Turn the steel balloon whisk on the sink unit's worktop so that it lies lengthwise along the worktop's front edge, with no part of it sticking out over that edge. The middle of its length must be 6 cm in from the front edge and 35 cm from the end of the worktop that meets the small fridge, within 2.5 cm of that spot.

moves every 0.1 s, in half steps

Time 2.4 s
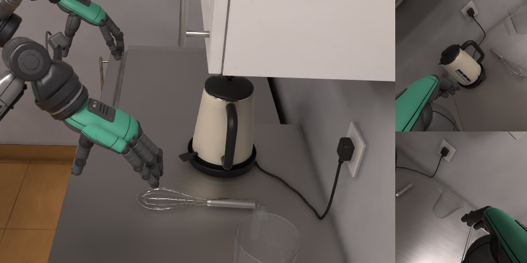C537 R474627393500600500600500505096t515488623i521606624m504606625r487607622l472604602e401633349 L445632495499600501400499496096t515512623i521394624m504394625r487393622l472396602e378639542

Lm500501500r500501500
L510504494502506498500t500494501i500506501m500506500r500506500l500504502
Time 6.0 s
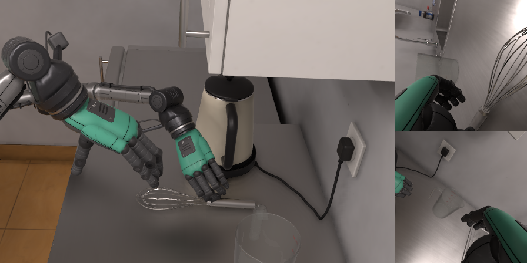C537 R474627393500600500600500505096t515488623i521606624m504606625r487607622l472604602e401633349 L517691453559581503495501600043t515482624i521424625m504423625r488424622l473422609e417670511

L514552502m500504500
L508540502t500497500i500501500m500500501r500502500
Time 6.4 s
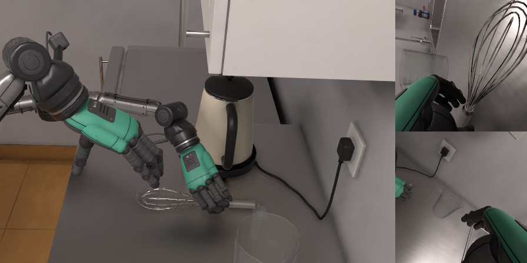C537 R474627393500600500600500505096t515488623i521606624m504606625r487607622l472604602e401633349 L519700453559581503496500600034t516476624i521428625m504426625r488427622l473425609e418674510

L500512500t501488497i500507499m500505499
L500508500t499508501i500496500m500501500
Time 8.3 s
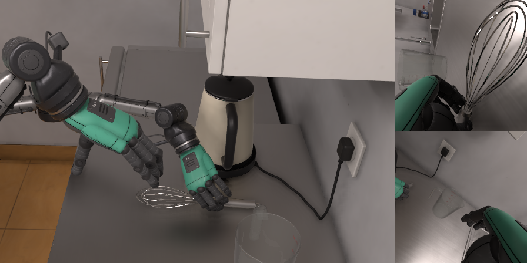C537 R474627393500600500600500505096t515488623i521606624m504606625r487607622l472604602e401633349 L519700453559581503496500600017t515472624i521441625m504438625r488445622l472443609e418674511

L500488500t501491498i500501499m500504499
L500476500t501487497i500503499m500505499
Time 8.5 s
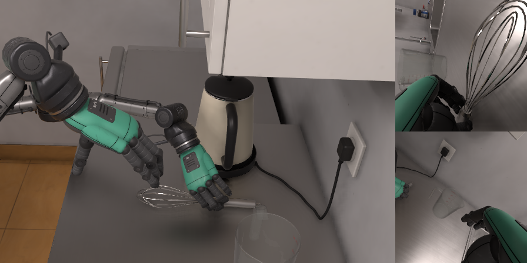C537 R474627393500600500600500505096t515488623i521606624m504606625r487607622l472604602e401633349 L519700454559581503496500600015t515470625i521440625m504439626r488446622l472444609e418674510

L498462498i500505498
L498456500i499507498m500505498
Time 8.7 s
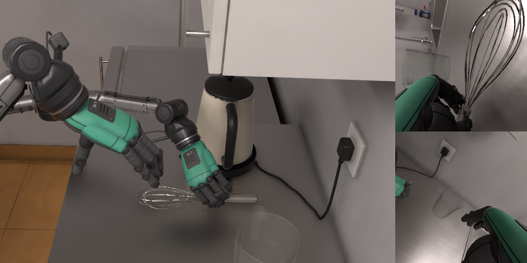C537 R474627393500600500600500505096t515488623i521606624m504606625r487607622l472604602e401633349 L519697454559581503496500600014t516468624i521440626m504439626r488445622l472444609e418672510

L498466500t500489497
hold
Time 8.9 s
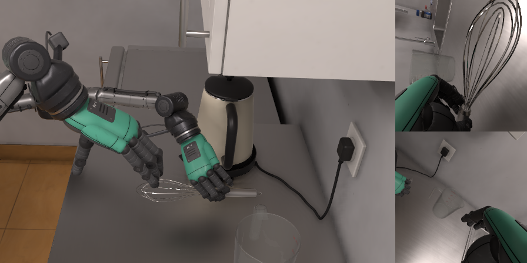C537 R474627393500600500600500505096t515488623i521606624m504606625r487607622l472604602e401633349 L519692454559581503496500600013t516468624i521440625m504439626r488445622l472444609e418671509

Li500507498
Lt499488497
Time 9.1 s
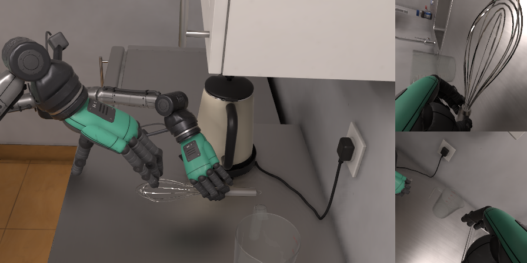C537 R474627393500600500600500505096t515488623i521606624m504606625r487607622l472604602e401633349 L519692454559581503496500600013t516468624i521440625m504439626r488445622l472444609e418671509

L498498498
L484496496500508500500
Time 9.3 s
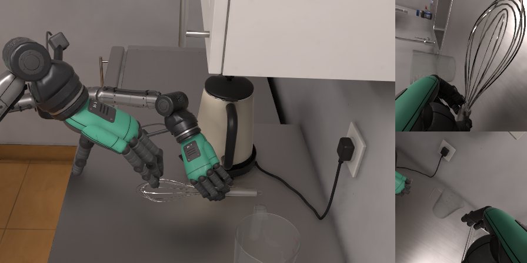C537 R474627393500600500600500505096t515488623i521606624m504606625r487607622l472604602e401633349 L519692453559581503496500600013t515468624i521440625m504439626r488445622l472444609e418671509

L468496497500518500500
L452496495500530500500e487506534
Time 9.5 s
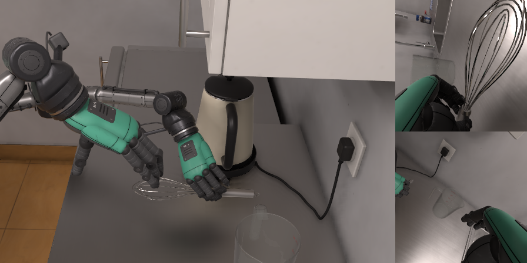C537 R474627393500600500600500505096t515488623i521606624m504606625r487607622l472604602e401633349 L516692453559581499501500600013t515468624i521440625m504439626r488445622l472444609e417671511

L442496494498536500500e491508534
L438494492500540500500e489510530
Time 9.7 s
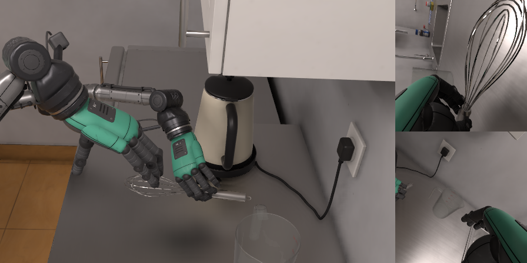C537 R474627393500600500600500505096t515488623i521606624m504606625r487607622l472604602e401633349 L510692452559581492514500599013t515468624i521440625m504439626r488445622l472444609e416672515

L436496490500542502500e493512522
L436496488500542502500e492510518
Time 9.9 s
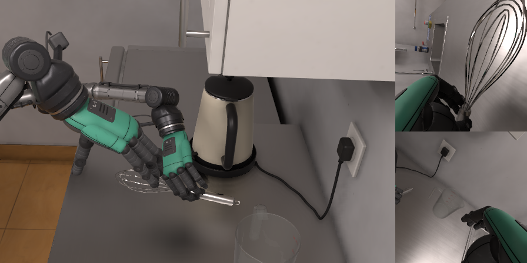C537 R474627393500600500600500505096t515488623i521606624m504606625r487607622l472604602e401633349 L504691451557580484528500596013t515468624i521440625m504439626r488445622l472444609e415673518

L436498490500540502500e494510516
L436496490500540502500e494510512
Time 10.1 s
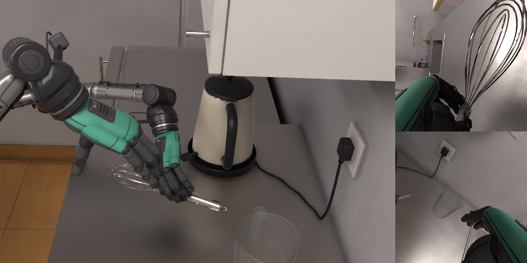C537 R474627393500600500600500505096t515488623i521606624m504606625r487607622l472604602e401633349 L497691449554581476541500591013t515468624i521440625m504439626r488445622l472444609e414674520

L436496492500542502500e496510508
L438498490500542502500e496510506
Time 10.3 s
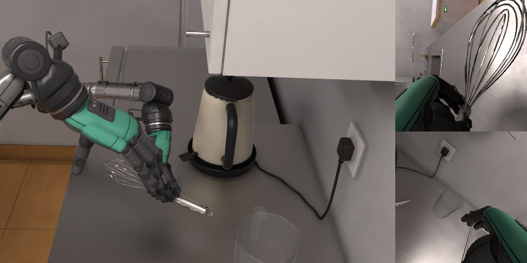C537 R474627393500600500600500505096t515488623i521606624m504606625r487607622l472604602e401633349 L491691448550581469554500584013t515468624i521440625m504439626r488445622l472444609e414675521

L438498488500542502500e498506504
L438498488500540502500
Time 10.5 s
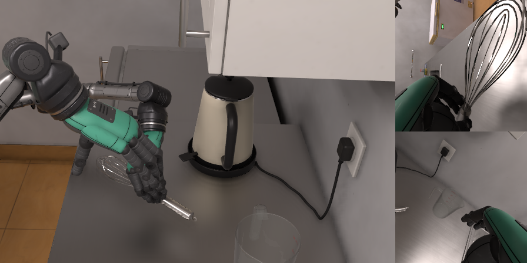C537 R474627393500600500600500505096t515488623i521606624m504606625r487607622l472604602e401633349 L484691447545581462565500576013t515468624i521440625m504439626r488445622l472444609e414676522

L438498490500540500500
L438500490500542500500
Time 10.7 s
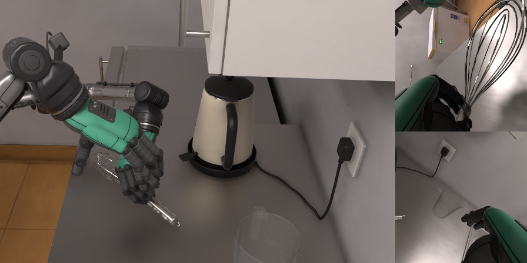C537 R474627393500600500600500505096t515488623i521606624m504606625r487607622l472604602e401633349 L478691446539581456575499566013t515468624i521440625m504439626r488445622l472444609e413677522

L438500488500542502500
L438500488500542502500
